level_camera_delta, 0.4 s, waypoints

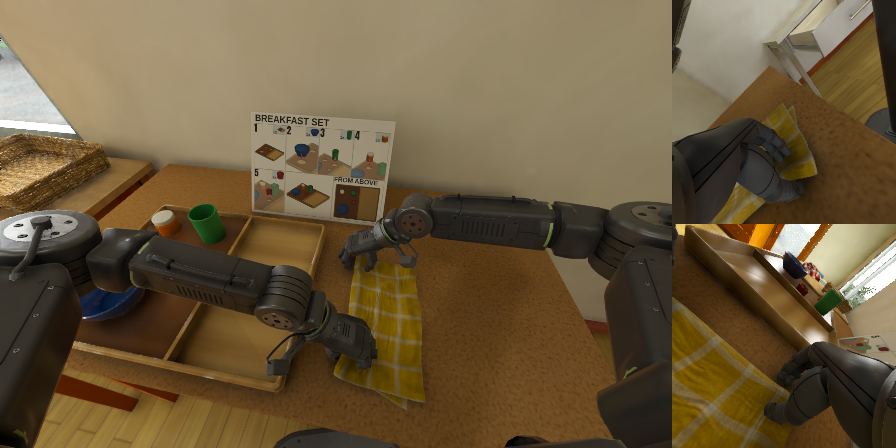R 51 491 339, -1 100 0, -99 -1 17, 30, tips 13 16 105, 17 59 105, 4 59 105, -10 59 102, -23 61 92. L 25 491 136, 2 100 -1, -98 2 18, 32, tips 12 -15 105, 18 -59 105, 3 -59 105, -10 -58 102, -23 -62 92. Base. Camera 504, 0 71 70, 100 0 0

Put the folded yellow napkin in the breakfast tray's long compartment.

R499500501500500501491t499501500i500492500m500492500r500491500l500492500 L500502500500500500483t501491500i500509500m500508500r500508500l500508500 B500500500
